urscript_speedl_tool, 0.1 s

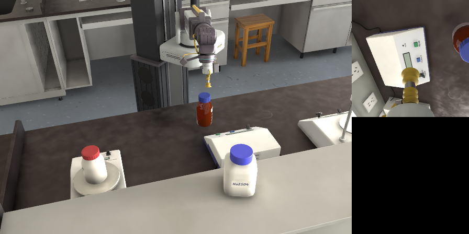R 96 735 1209, 2 94 -33, -27 33 91, 40. Camera 1837, -2 59 81, 100 4 0

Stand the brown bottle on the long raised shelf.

speedl(in_tool([-0.044, 0.221, 0.037, -0.67, -0.15, 0.00]), a=5)
rq_move(0)
